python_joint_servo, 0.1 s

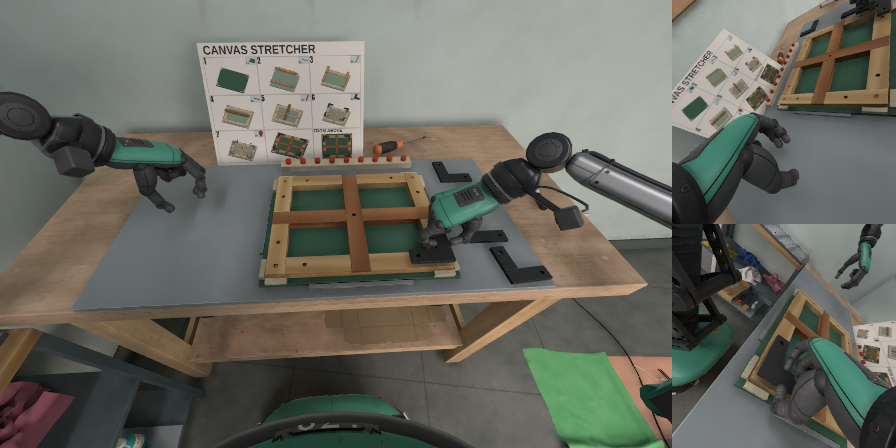R joints 43 70 -46 110 106 -71 -63, 396 -228 50, -1 0 -100, -1 100 0, 13, tips 18 27 107, 18 65 108, 6 45 63, -10 42 56, -22 42 51. L joints 102 78 -101 111 101 -51 -16, 476 262 125, -1 -1 -100, -70 71 0, 41, tips 15 -18 124, 24 -74 125, 6 -75 126, -10 -40 66, -21 -39 59. Torso joints 292. Base. Head -3 46. Camera 113 -4 463, 64 -4 -77, -5 -100 0
right.servo_j([0.756, 1.224, -0.807, 1.914, 1.855, -1.245, -1.092])
right.gripper.move(0.013)
right.move_thumb(0.018, 0.027, 0.107)
right.move_index(0.018, 0.065, 0.108)
right.move_middle(0.006, 0.045, 0.063)
right.move_ring(-0.010, 0.042, 0.056)
right.move_little(-0.022, 0.042, 0.051)
left.servo_j([1.788, 1.357, -1.765, 1.931, 1.759, -0.882, -0.287])
left.gripper.move(0.041)
left.move_thumb(0.015, -0.018, 0.124)
left.move_index(0.024, -0.074, 0.125)
left.move_middle(0.006, -0.075, 0.126)
left.move_ring(-0.010, -0.040, 0.066)
left.move_little(-0.021, -0.039, 0.059)
torso.move(0.292)
base.move(0.000, 0.000, 0.000)
head.move(-0.055, 0.796)

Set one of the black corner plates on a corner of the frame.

right.servo_j([0.761, 1.214, -0.813, 1.906, 1.843, -1.252, -1.077])
right.gripper.move(0.000)
right.move_thumb(0.018, 0.033, 0.104)
right.move_index(0.019, 0.056, 0.104)
right.move_little(-0.021, 0.042, 0.051)
left.move_thumb(0.015, -0.019, 0.124)
head.move(-0.053, 0.794)
